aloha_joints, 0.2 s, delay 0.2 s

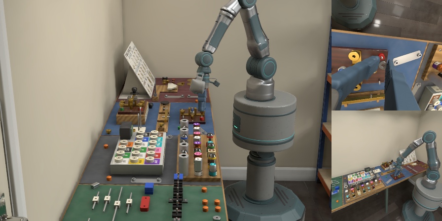R joints -26 16 130 19 26 30, 400 223 839, 8 20 -98, 32 92 21, 18. Torso joints 63. Base. Camera 842 2542 1626, -11 -94 -32, -99 12 -1
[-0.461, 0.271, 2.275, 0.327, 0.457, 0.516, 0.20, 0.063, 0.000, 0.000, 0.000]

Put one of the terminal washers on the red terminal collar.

[-0.464, 0.322, 2.290, 0.406, 0.401, 0.424, 0.15, 0.063, 0.000, 0.000, 0.000]
